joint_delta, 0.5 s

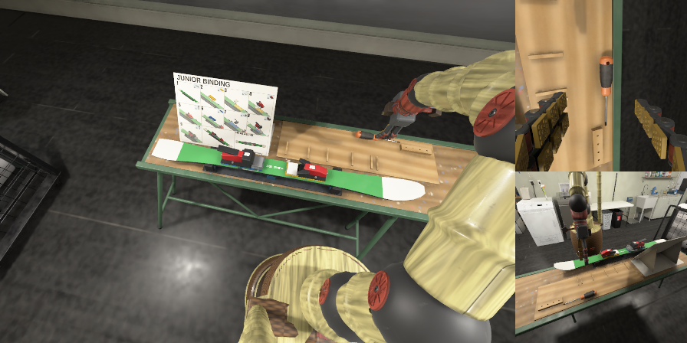R joints 18 2 35 94 1 25 -105, 633 -190 222, 39 -12 -91, 92 -4 40, 80. Torso joints 261. Base. Camera 40 198 875, 46 6 -89, 14 -99 0

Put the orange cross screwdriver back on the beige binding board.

done
